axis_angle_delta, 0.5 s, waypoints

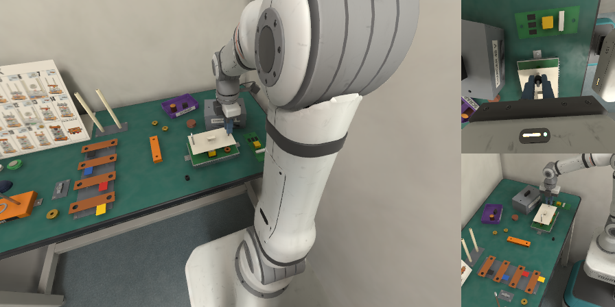R 466 -36 104, 0 0 -100, -100 0 0, 14. Camera -4 124 555, 60 -22 -77, -34 -94 0

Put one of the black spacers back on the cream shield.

position: 0.0 0.0 -2.0; gripper: 0.0
